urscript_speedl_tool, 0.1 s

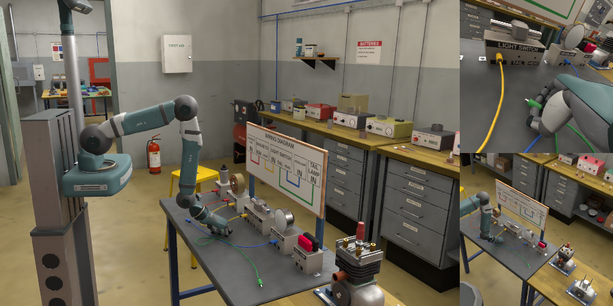R -37 746 1404, 13 92 37, 94 1 -34, 2, tips 18 34 105, 19 57 107, 6 43 73. Base. Camera 1521, 0 27 96, 100 0 0

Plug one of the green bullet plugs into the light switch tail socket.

speedl(in_tool([0.031, -0.001, -0.069, 0.04, 0.03, 0.06]), a=5)
rq_move(254)
set_thumb([0.000, 0.000, 0.000])
set_index([-0.005, 0.004, 0.011])
set_middle([0.000, 0.000, -0.015])
set_base([0.000, 0.000, 0.00])
